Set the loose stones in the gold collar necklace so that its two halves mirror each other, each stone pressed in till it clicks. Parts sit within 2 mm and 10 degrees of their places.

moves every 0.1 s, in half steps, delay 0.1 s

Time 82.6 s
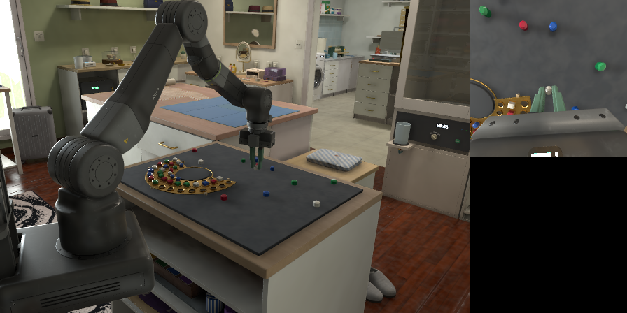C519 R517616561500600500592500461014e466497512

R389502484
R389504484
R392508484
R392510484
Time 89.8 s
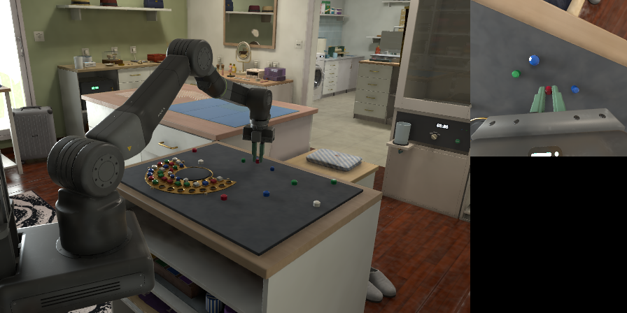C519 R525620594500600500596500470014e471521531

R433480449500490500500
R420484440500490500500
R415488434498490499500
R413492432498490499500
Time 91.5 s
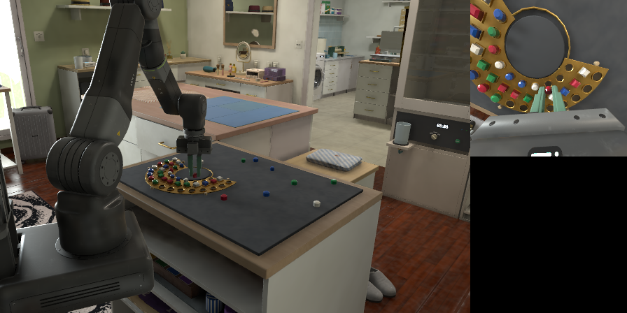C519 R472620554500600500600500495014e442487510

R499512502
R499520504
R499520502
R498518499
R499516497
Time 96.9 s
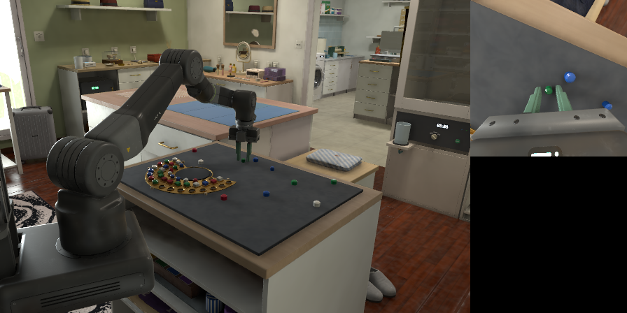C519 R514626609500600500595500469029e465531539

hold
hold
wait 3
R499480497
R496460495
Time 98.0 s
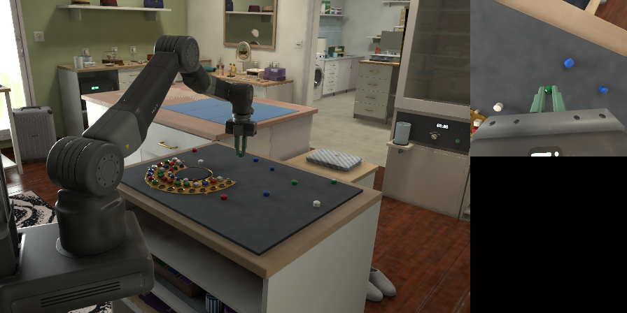C519 R509618602500600500595500468014e462522535

R445486418500504500500
R446490416
R446496416498504499500
R444502415
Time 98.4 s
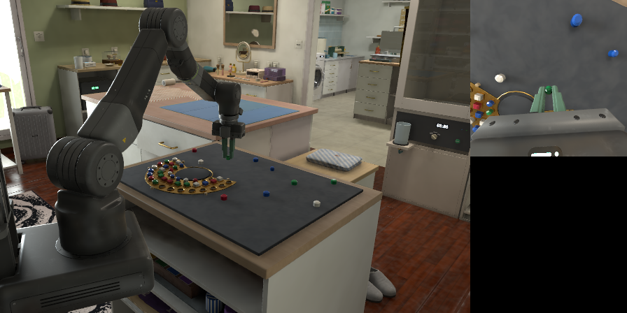C519 R496616583500600500594500465014e454501522

R444506415499504502500
R446510419
R450514424500504500500
R454516429
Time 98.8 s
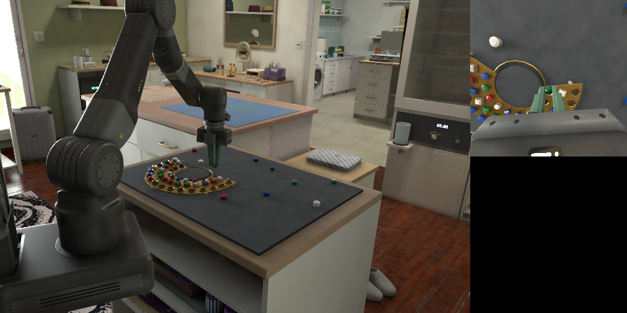C519 R485618565500600500593500463014e448492514

R464516446500502500500
R478514465499502502500
R490508483
hold
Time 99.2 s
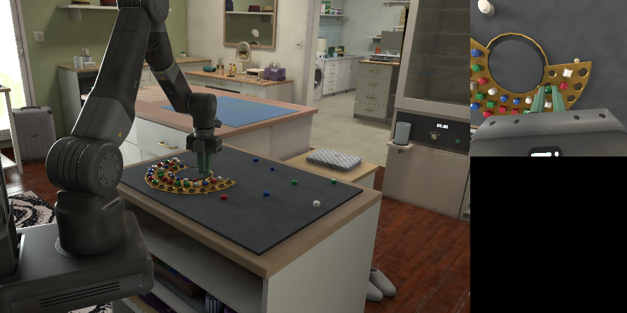C519 R479620557500600500592500461014e446489512

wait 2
R500510500
R499520502
R499522502
R500518500
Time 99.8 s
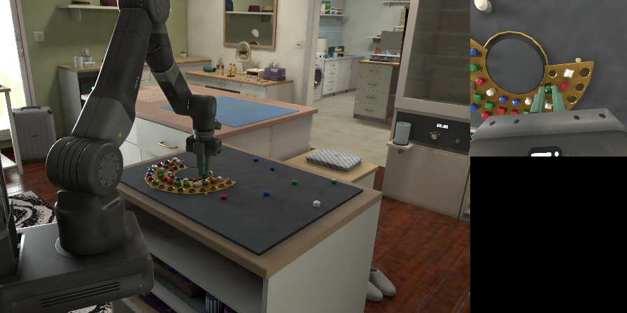C519 R479623557500600500592500461013e447491514

R498516499
R498514499
R499514497
R499518497
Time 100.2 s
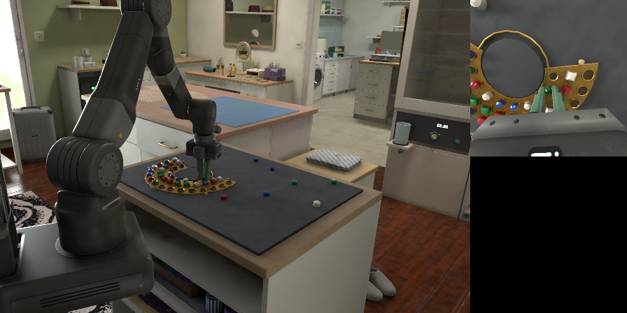C519 R479625558500600500592500461013e447492515

R499520497
hold
hold
R499510497
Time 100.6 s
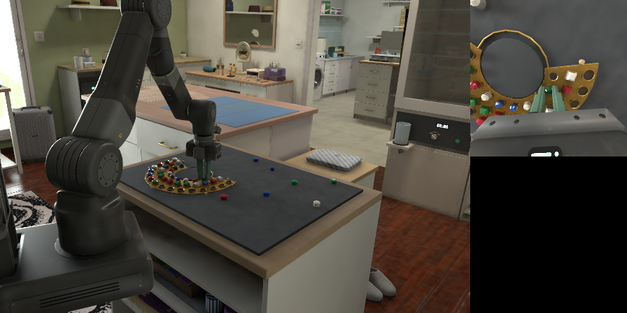C519 R479626558500600500592500461014e447492516

R499502497500502500510
R499502497500502500506
R499502497500500500500
hold
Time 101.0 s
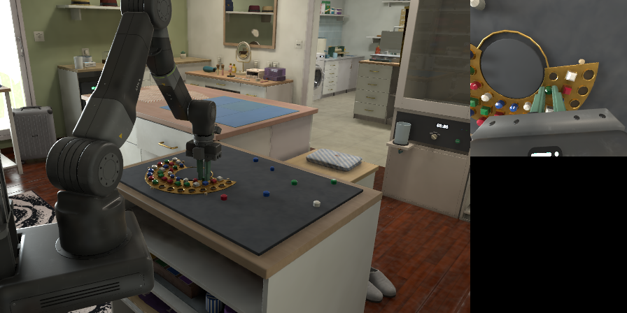C519 R479626558500600500592500461016e447492515

hold
hold
R498496499
R498480499
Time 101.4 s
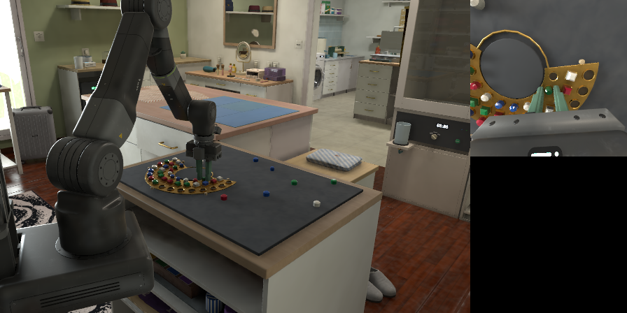C519 R479626557500600500592500461019e447492516

R504466501
R525466510
R550478523500502500509
R574484534500504500500
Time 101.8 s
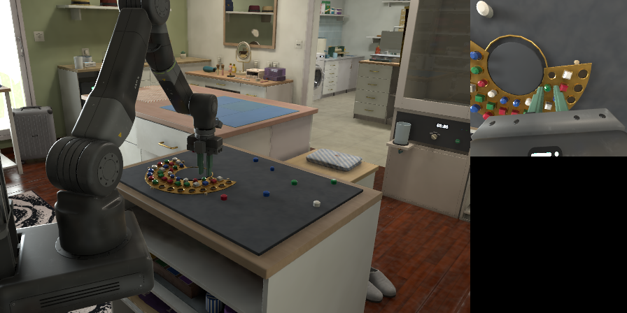C519 R481620559500600500592500461019e447490512

R588486541500504500500
R594490543500504500500
R594494543
R594498543501504498500
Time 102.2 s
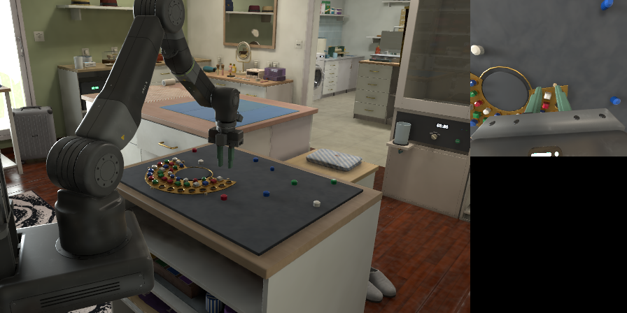C519 R502616569499600500591500458028e459498517

R596504544501504498500
R596510544500504500500
R591512544
R586516540501504498500
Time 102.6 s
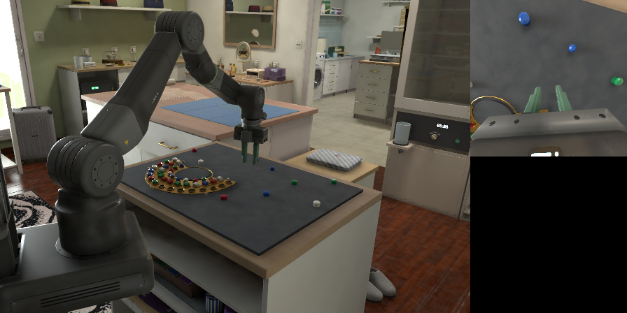C519 R524617579499600499589500455028e471512524

R577518536
R557516527501502498500
R537514516501502498500
R518508505
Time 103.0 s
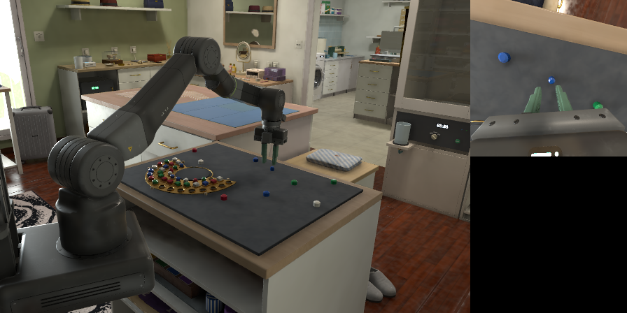C519 R538621586500600499589500454028e478523528

hold
hold
hold
R497514501
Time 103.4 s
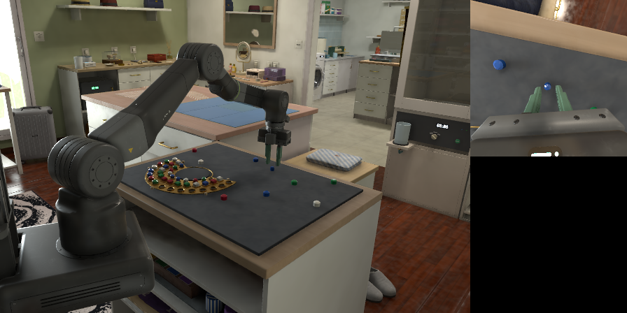C519 R540622587500600500588500453028e479526528

R496526502
R496522502
R498512499
hold
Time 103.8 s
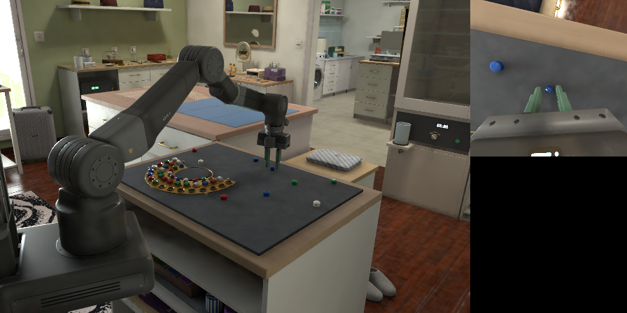C519 R540626588500600500588500453028e480528530

hold
R499500497500500500471
hold
hold
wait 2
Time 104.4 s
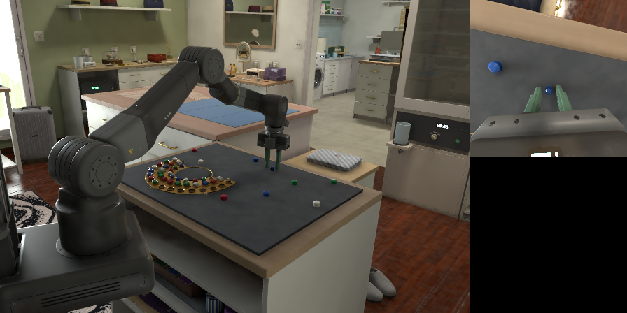C519 R540626588500600500588500453028e480529530

hold
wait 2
R498480499
R495460497
R476460486
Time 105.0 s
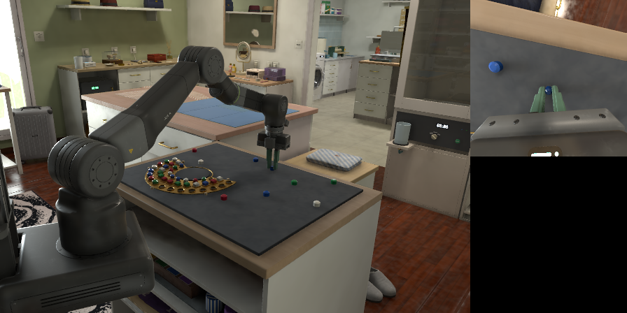C519 R540623588500600500588500453013e479526529

R454474475500498500500
R432480468
R420484461500496500500
R412486459
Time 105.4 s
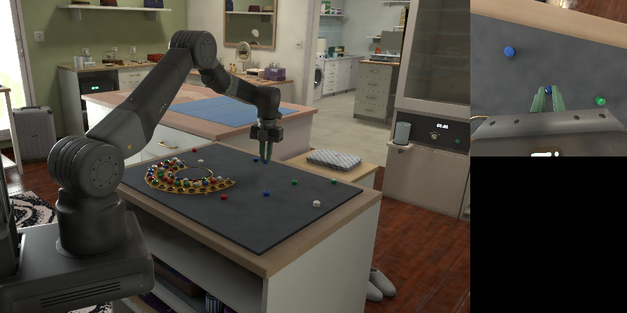C519 R528617583501600500589499454013e471512524

R413490457499496502500
R413496457
R415502458500496500500
R412506459
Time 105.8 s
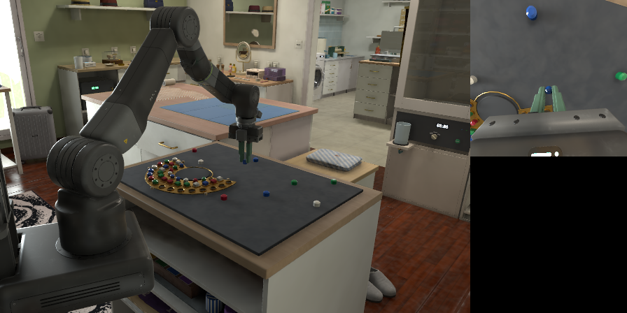C519 R509616574500600500590500457013e460499518

R415510458502496501500
R421514460
R429516465499498502500
R445516474499496502500
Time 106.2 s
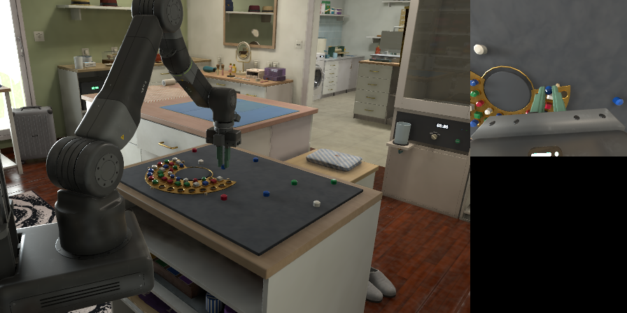C519 R491618565500600500591500459013e451493515

R464514482
R482508490
hold
R499500497
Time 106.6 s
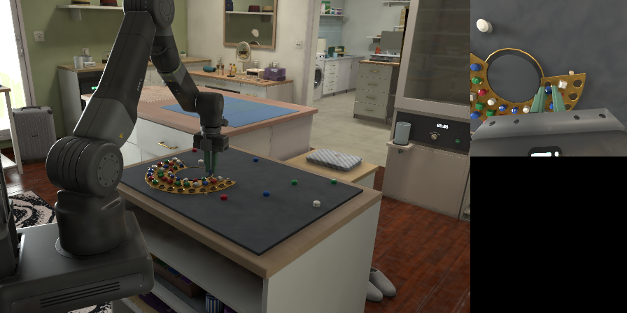C519 R485620562500600500592500461013e449492514

hold
R499502497
R500510500
R501520503
R499520502
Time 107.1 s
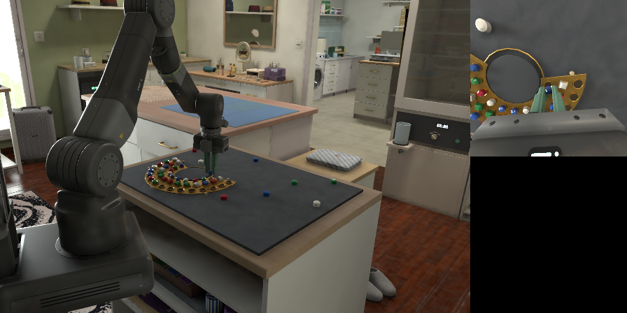C519 R485622563500600500592500461013e449492515

R498518499
R498516499
R498516499
R499514497
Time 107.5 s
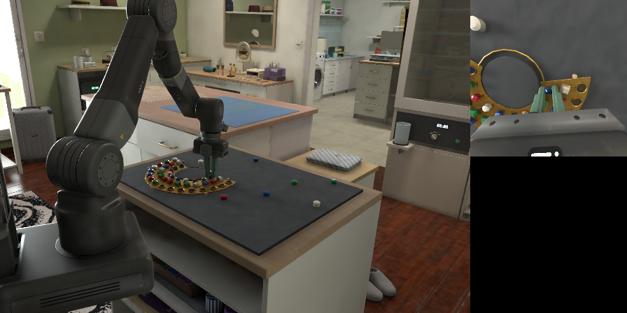C519 R485625563500600500592500461013e450495517

R499518497
R499520497
hold
hold
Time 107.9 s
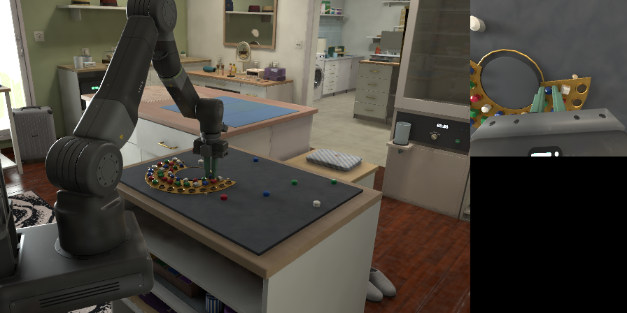C519 R485626563500600500592500461014e450495518

hold
R499510497
R499504497500500500510
R499502497500500500505
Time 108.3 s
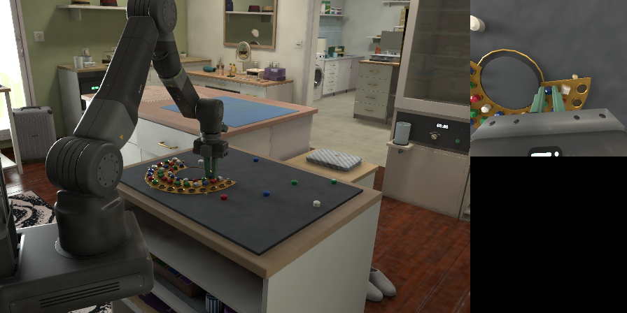C519 R485626563500600500592500461014e450495518

hold
hold
R499498497
R499480497
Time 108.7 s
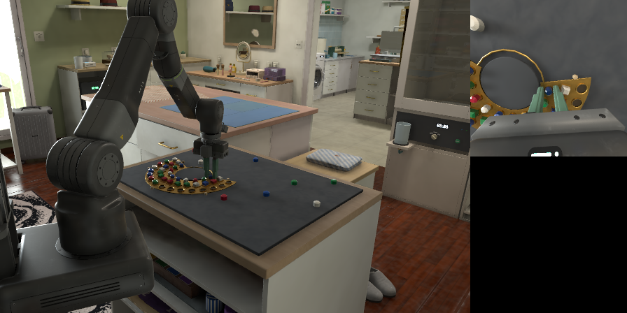C519 R485626563500600500592500461019e450495518

R504466498
R528466495
R557476491500500500514
R586484489
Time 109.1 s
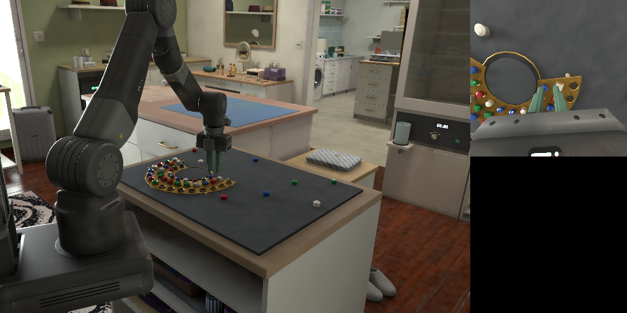C519 R489619563500600500592500461019e451493515

R604486487
R610490486
R610494486
R610500486
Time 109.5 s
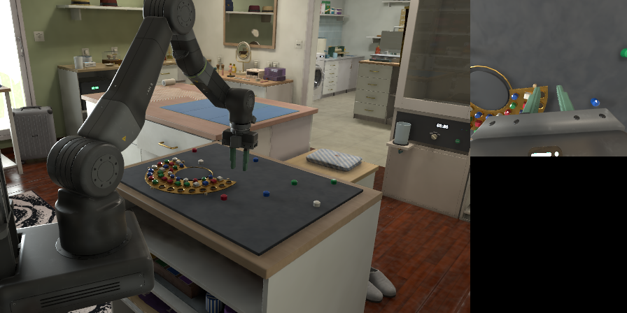C519 R512616560499600500592501461033e462495513

R610502486
R610508486
R607514486
R601518487
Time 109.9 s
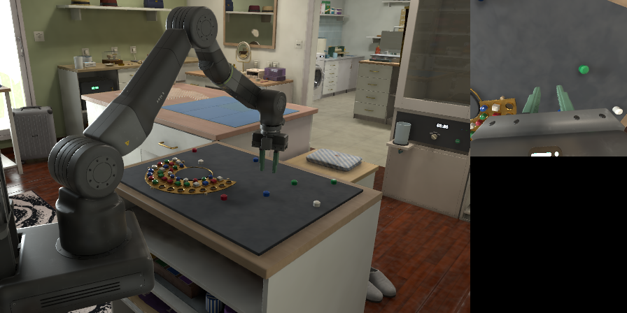C519 R539618557499600500592501461033e479506512

R590518489
R567516491
R543514494
R521508495
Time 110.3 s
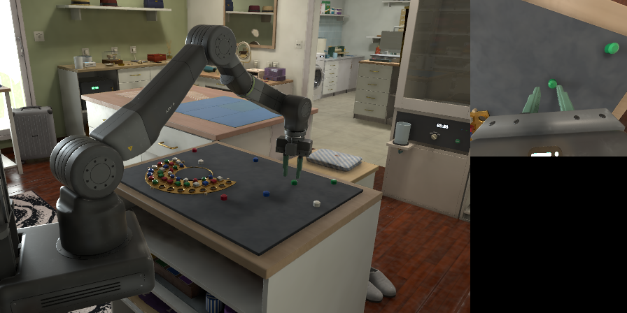C519 R555621556499600500592501461033e489515513

hold
hold
hold
R498514503
R497526505
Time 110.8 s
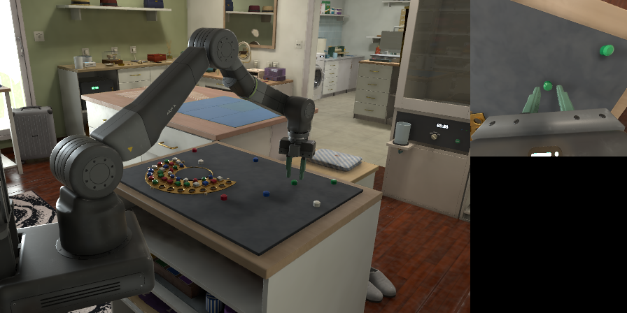C519 R556622556500600500592500461033e489516513

R498524503
R498512499
R498506496
hold
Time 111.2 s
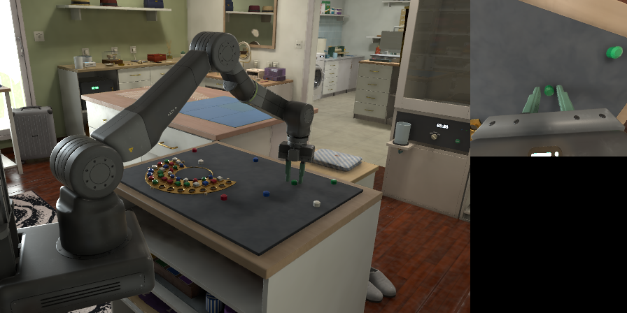C519 R555626557500600500592500461033e490518514

hold
R499500497500500500467
hold
hold
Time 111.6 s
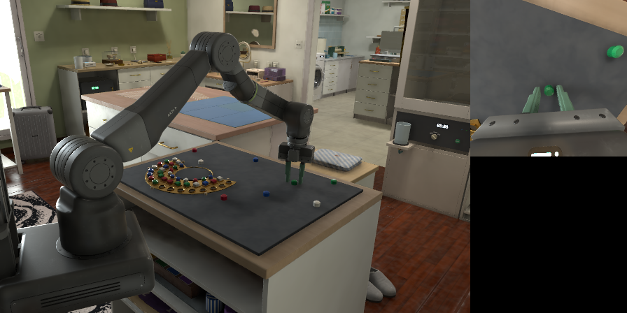C519 R555626556500600500592500461021e490518514

hold
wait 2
R498480499
R494460498
R472464495500496500500
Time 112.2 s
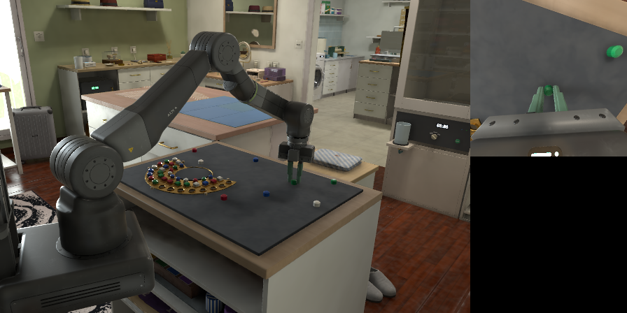C519 R555625556500600500592500461018e490518514

R445480491500494500500
R420486489500492500500
R404486487500492500500
R399488488500492500500
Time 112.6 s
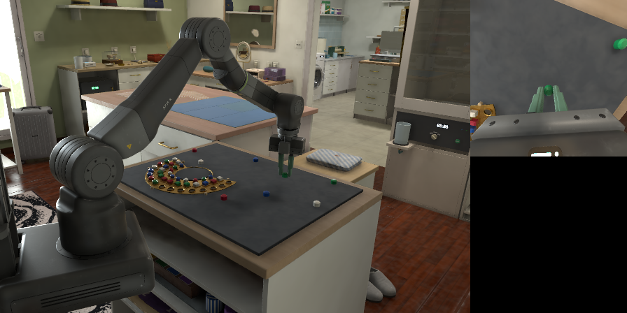C519 R542618555500600500594500465018e479505511

R399490488500490500500
R400492487500490500500
R398494485499492502500
R398496485499492502500
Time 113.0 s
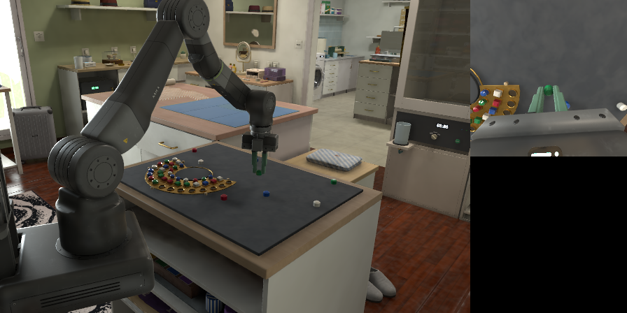C519 R520616552501600500596499472018e466494508

R400498487502492501500
R400500487502492501500
R397500487500492500500
R397502487500490500500
